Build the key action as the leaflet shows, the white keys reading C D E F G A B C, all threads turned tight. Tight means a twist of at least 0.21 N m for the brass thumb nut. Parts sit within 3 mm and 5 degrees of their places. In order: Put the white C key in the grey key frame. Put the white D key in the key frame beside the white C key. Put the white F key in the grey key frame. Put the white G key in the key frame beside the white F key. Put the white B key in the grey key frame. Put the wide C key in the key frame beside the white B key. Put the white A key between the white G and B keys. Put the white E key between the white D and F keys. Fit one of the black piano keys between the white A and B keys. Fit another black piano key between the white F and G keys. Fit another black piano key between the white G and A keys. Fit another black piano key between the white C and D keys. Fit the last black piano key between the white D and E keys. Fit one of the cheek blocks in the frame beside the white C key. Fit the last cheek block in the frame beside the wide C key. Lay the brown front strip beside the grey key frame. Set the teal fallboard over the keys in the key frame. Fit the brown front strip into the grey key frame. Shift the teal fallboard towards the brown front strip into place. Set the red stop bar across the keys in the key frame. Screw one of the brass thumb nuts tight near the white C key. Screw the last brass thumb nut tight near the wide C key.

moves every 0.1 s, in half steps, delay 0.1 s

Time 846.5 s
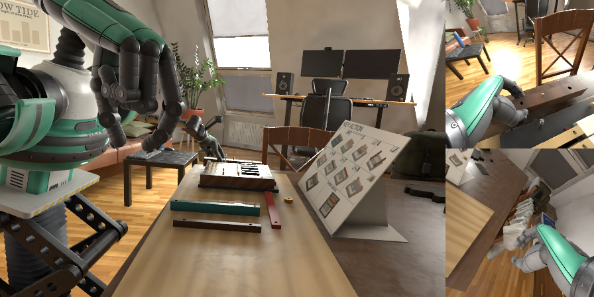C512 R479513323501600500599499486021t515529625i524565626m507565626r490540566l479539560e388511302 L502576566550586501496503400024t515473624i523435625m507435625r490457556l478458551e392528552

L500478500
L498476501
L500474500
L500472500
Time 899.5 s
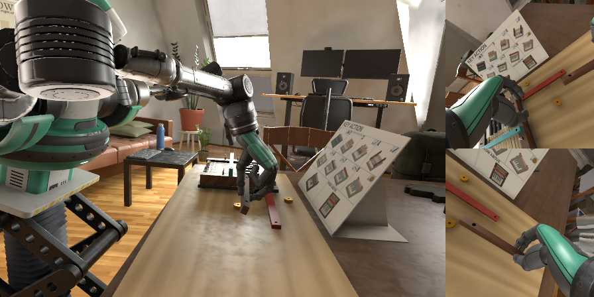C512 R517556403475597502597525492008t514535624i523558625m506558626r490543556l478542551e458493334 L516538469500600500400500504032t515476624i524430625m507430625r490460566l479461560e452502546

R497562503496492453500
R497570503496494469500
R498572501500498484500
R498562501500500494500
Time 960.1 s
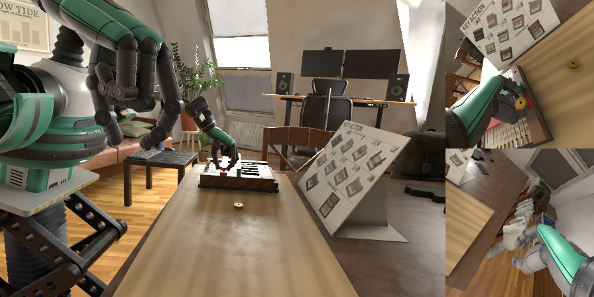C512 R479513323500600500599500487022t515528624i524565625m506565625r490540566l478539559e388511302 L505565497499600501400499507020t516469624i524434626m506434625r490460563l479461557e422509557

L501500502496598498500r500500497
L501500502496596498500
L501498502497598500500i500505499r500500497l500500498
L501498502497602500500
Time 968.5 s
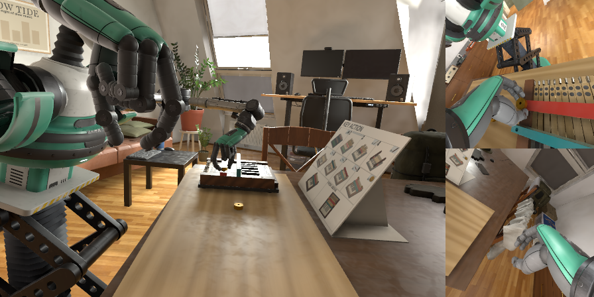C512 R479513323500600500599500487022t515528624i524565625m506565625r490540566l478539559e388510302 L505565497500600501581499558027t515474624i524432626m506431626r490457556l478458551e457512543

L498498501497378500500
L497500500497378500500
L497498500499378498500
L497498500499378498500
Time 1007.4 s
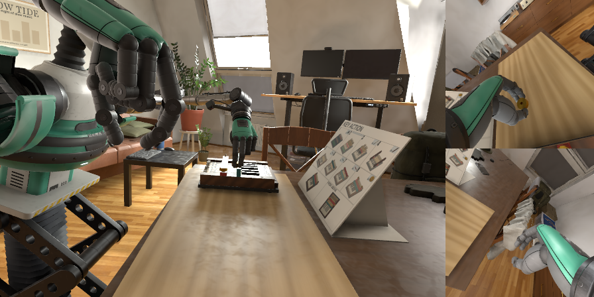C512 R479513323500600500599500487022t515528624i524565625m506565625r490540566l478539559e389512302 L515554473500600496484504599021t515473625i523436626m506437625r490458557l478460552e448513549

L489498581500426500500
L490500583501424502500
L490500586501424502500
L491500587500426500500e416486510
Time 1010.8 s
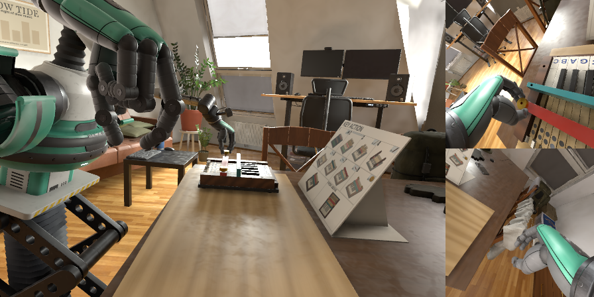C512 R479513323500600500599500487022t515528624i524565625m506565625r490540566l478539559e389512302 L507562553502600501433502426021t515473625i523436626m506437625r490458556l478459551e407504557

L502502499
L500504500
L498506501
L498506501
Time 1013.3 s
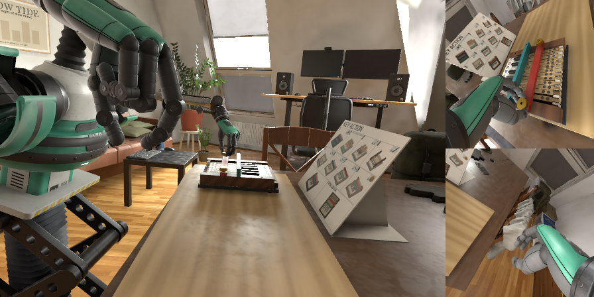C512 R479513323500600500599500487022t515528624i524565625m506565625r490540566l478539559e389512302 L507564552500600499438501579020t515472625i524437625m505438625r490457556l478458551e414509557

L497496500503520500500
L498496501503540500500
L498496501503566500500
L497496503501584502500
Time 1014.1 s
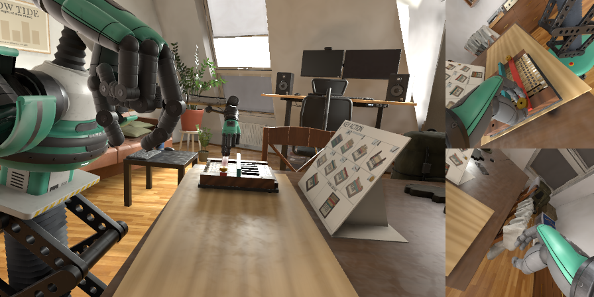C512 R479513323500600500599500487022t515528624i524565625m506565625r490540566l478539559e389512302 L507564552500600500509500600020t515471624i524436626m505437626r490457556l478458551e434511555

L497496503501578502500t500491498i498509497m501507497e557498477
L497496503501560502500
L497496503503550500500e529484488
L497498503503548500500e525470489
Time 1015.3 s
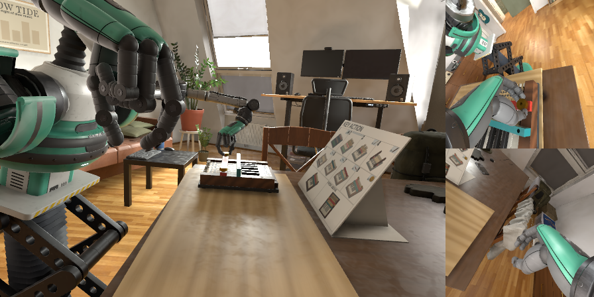C512 R479513323500600500599500487022t515528624i524565625m506565625r490540566l478539559e389512302 L507564552499600500588501547020t514472624i523437625m506437626r490457556l478458551e451505547

hold
Lt504488498i499506498m500508497
hold
L498498501500500500500
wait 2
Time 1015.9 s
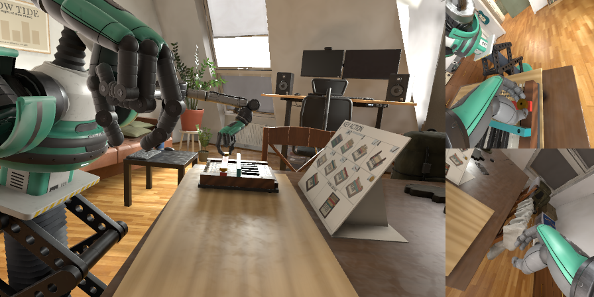C512 R479513323500600500599500487022t515528624i524565625m506565625r490540566l478539559e389512302 L507564552499600500589501546020t515472625i523437625m506437626r490457556l478458551e452505547

hold
L498498501502494499500t502491498i499505498m500506497
L498498504503486497500t501496499i500502499m500502499
L498498504502470499500t500501500i500499500m500499500
L498500504500454497500i500499500
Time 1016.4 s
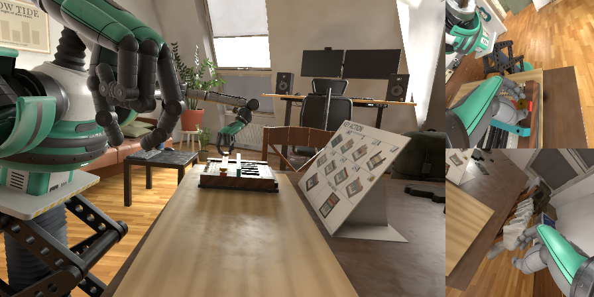C512 R479513323500600500599500487022t515528624i524565625m506565625r490540566l478539559e389512302 L507564552500600501586500551021t515472625i524437625m506435626r490457556l478458551e451505547

L500502503500432497500t500503500i500498500m500499499
L500502503500412497500t500503500i500497500m500499499
L498500501499398498500t500505500i500495500m500496499r500500501l500500501
L498500501499390498500t500502500r500502503l501502503
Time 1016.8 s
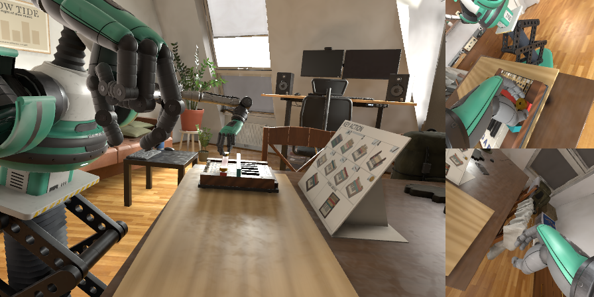C512 R479513323500600500599500487022t515528624i524565625m506565625r490540566l478539559e389512302 L506564553500600501551499586028t515475625i524434625m506431626r490457556l478458551e446507550

L500498500499388498500i500497501m500499499r500501503l501503505
L500498500499388498500i500499501m500501500r500502506l500501504
L499498498500388497500t500499500l500500503e391548515
L499498498500388497500r500500503
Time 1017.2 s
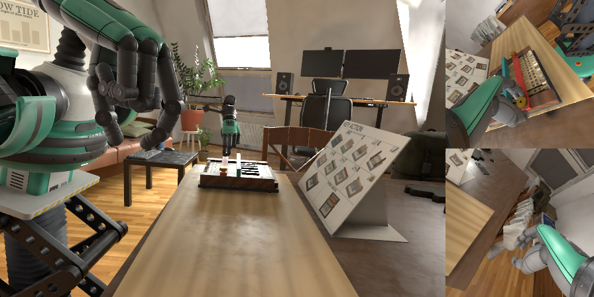C512 R479513323500600500599500487022t515528624i524565625m506565625r490540566l478539559e389512302 L506564553499600501478499597033t515477625i524429626m506429626r490459562l478460556e428512556

L500498497499388496500i500502499r500500502l501500502
L500500497497388497500r500500502e406538492
L500498497499388496500r500500502
L500498497500388497500l500501501
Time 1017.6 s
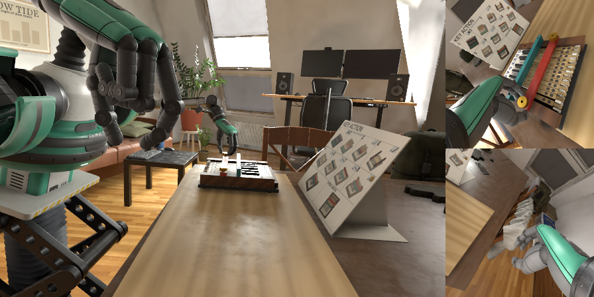C512 R479513323500600500599500487022t515528624i524565625m506565625r490540566l478539559e389512302 L506564553499600501416499554031t515476625i524430625m506430626r490460565l478460558e408521556

L500498497500392497500r500500501e452496491
L502500496500394497500
Re498500501 L502500496499392498500e501496502
L502500496500392500500l501500500
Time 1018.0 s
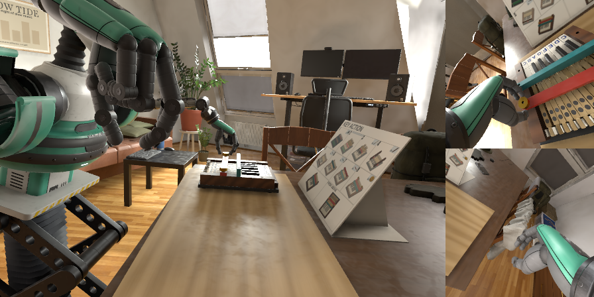C512 R479513323500600500599500487022t515528624i524565625m506565625r490540566l478539559e389512302 L506564553500600501402500482031t515476625i524431625m506430626r490460566l478461559e398521555

L502498499502404499500
L502498499502424499500
L500500500502454499500
L500500500501480502500
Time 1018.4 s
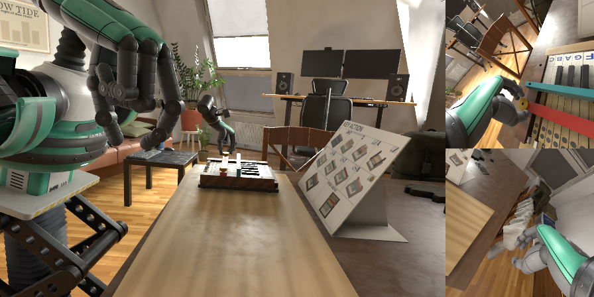C512 R479513323500600500599500487022t515528624i524565625m506565625r490540566l478539559e389512302 L507564553501600500430501429031t515476625i524431625m506430626r490460566l479461559e405519556

hold
hold
hold
L499502498500506500500t500493500i500504501m500506500
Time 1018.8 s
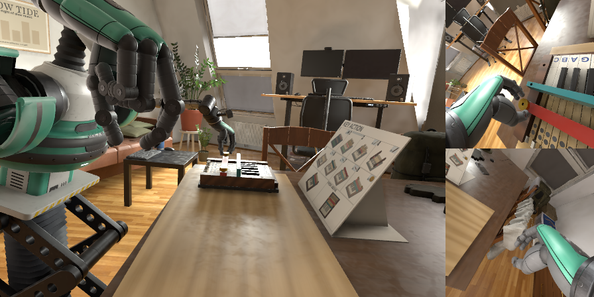C512 R479513323500600500599500487022t515528624i524565625m506565625r490540566l478539559e389512302 L507564553501600501433501426031t515476625i524431625m506430626r490460566l479461559e407518557

L500502497498512501500e495510497
L499502496498526501500t500496500i500505500m500506500
L500502497498542501500t500500499i500507499m500506499
L499502498500568500500i500507499m500501499
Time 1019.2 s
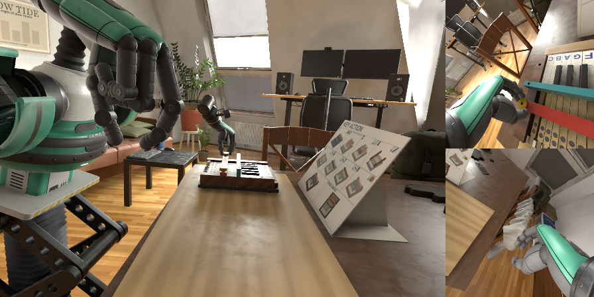C512 R479513323500600500599500487022t515528624i524565625m506565625r490540566l478539559e389512302 L506564552500600500424500435022t515473625i524435626m506435626r490460566l479461559e405519556

L497504497498588501500t500493498i499502499m500503498e464512492
L497502497498600501500t500487497i499502499m500504498r500500498l500500498
L497500500499604498500t501485497i499505498m500507498r500500497e495512497
L498500501499606498500t501487497i499506498r500500497l501500497
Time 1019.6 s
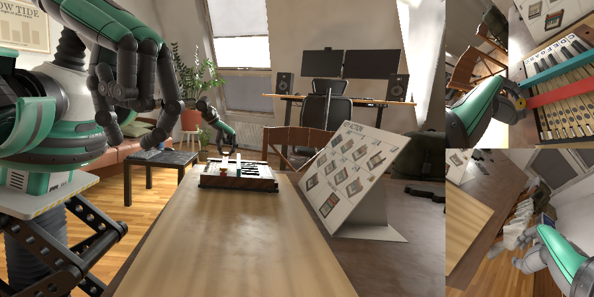C512 R479513323500600500599500487022t515528624i524565625m506565625r490540566l478539559e389512302 L506564552498600500401498489020t515471624i524436626m506435625r490460565l479461558e399521555

L500500503499606498500r500500497
L500500503499608498500t500488497i499507498m500508497r500500497l501499497e558498508
L500500503499610498500r500500497
L500500500500612500500
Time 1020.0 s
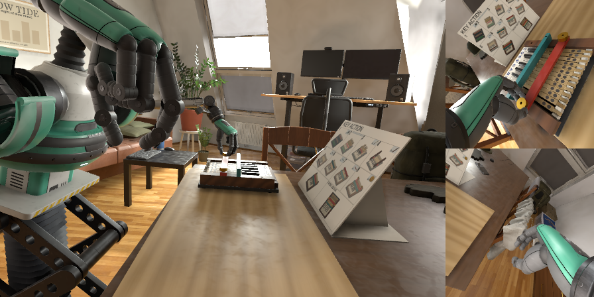C512 R479513323500600500599500487022t515528624i524565625m506565625r490540566l478539559e389512302 L506565552499600500419500559019t516470624i524436625m506435626r490460561l479460555e406521556

L500500500500612500500r500499497l500500498
L500500500500612500500
L500500500500612500500
L500500500500612500500i499506499r500499498l500499499
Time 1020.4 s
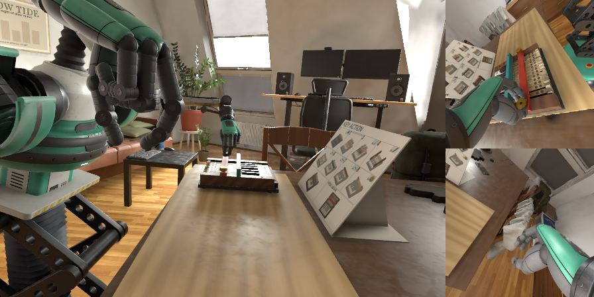C512 R479513323500600500599500487022t515528624i524565625m506565625r490540566l478539559e389512302 L506565552500600500483500599019t515471624i524437625m507436626r490459558l479460553e424514557

L500502500500610503500
L500502500500610503500
L500502500501610502500r499499499l500499499e572478467
L500502500500598500500
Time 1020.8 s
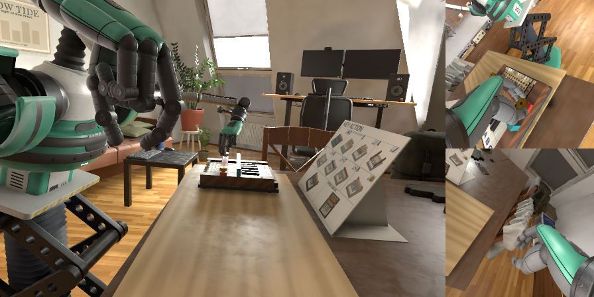C512 R479513323500600500599500487022t515528624i524565625m506565625r490540566l478539559e389512302 L507565552500600499556501583019t515471625i524437626m507436625r490458557l478459552e444508551

L500502500500580500500
L499502498501550502500
hold
hold
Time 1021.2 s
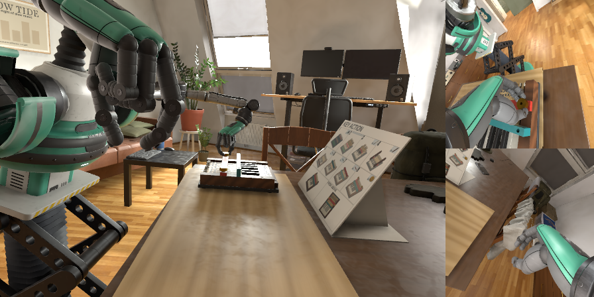C512 R479513323500600500599500487022t515528624i524565625m506565625r490540566l478539559e389512302 L507565552499600500588501548019t515471625i524438626m507436625r490458556l478458551e451505547

hold
L500502500502496499500t499492498i499503499m500504499
L498502501502490499500t500499500i500501500m500501500
L498502501500474497500t500501500i500499500m500499500
L500502503500456497500t500501500i500498500m500498500
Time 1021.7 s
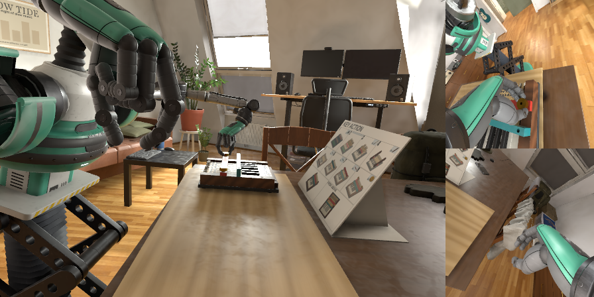C512 R479513323500600500599500487022t515528624i524565625m506565625r490540566l478539559e389512302 L507565552499600500587501549021t515472625i524437626m507436626r490458556l478458551e451505547

L500502503502432499500t500501500i500497500m500498500e473502515
L500500503502412499500t500502500i500497500m500498500
L498498501500398497500t500504500i500494500m500496500r500501502l500501502
L498500501499390498500i499496499m500496499r500501504l501502503
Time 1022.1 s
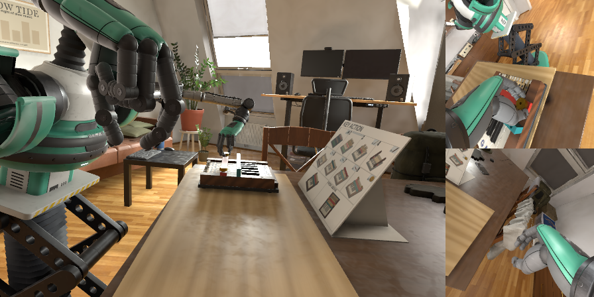C512 R479513323500600500599500487022t515528624i524565625m506565625r490540566l478539559e389512302 L507565552500600501559499581026t515474625i525434626m507433626r490458556l478458551e446506550

L498498501499388498500t500501499m500499499r501503505l501502505
L498498501499388498500r500501506
L497496500499388496500e388550518
L499496498499388496500r500499503l500500502
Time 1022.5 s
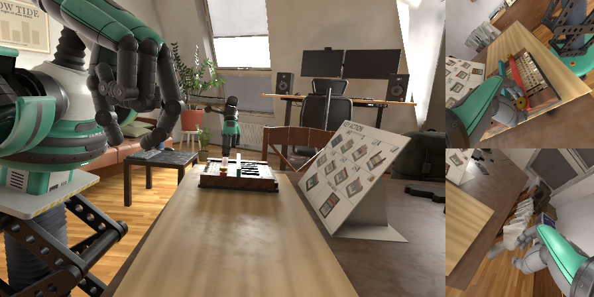C512 R479513323500600500599500487022t515528624i524565625m506565625r490540566l478539559e389512302 L507565552499600501487499599031t515476624i524430625m507430625r490460562l479461556e428512556

L500498497500390497500i500501500r500500502e395548499
L499498498499390498500r500500502l500500502
L500498497500388497500e416524489
L500498497500388497500
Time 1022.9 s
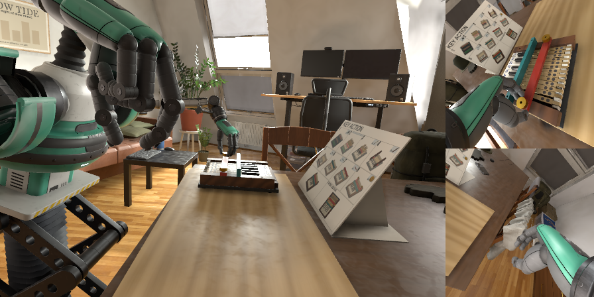C512 R479513323500600500599500487022t515528624i524565625m506565625r490540566l478539559e389512302 L506565552499600500422499562031t515476624i524431625m507430625r490460565l478461558e408521556

L502498496500392497500l501500501
L500500497500394497500e476492497
L502500499502392499500
L502498499502392499500e525494507
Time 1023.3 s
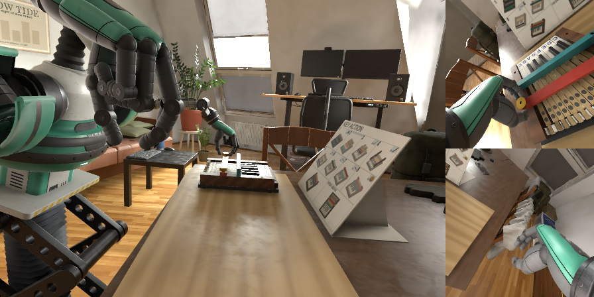C512 R479513323500600500599500487022t515528624i524565625m506565625r490540566l478539559e389512302 L506565552499600499400499492031t515476624i524431625m507430625r490460566l479461559e398520555

L503494500502404499500
L500496500502422499500
L500498500503454500500
hold
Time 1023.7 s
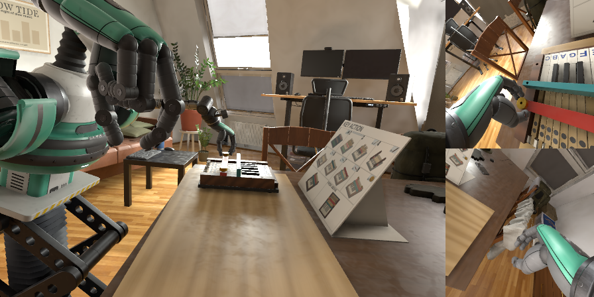C512 R479513323500600500599500487022t515528624i524565625m506565625r490540566l478539559e390513302 L506565552501600499426500432030t515476624i524431625m507430625r490460566l479461559e405519556

L500500500503496500500
hold
hold
hold
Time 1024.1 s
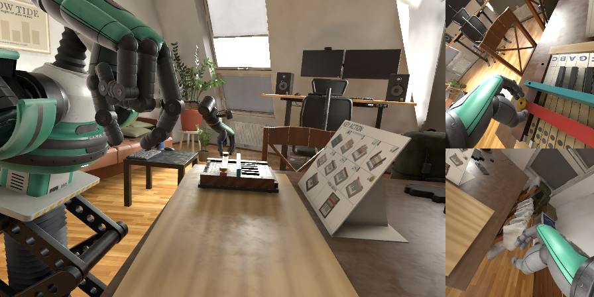C512 R479513323500600500599500487022t515528624i524565625m506565625r490540566l478539559e390513302 L506565552501600500433501426030t515476624i524431625m507430625r490460566l479461559e407518557

L500498500498504501500t500496500i500503500m500504500
L500498500498512501500
L500498500498526501500i500503500m500504500
L500498500500544500500t500497500i500504500m499500500e473512497
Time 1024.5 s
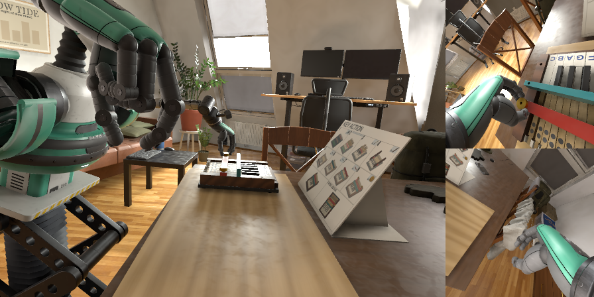C512 R479513323500600500599500487022t515528624i524565625m506565625r490540566l478539559e390513302 L507565552500600500429500430024t515473624i524433625m507433625r490460566l479461559e406518556

L500498500500568500500
L500498500500586500500t500501500i500499500m500501500e464512492
L497498503500598500500t500497499i499500500m500503499r500500499l500500499
L498498504499604498500t500492498i499502499m500505499r500500497l500500497e495510497
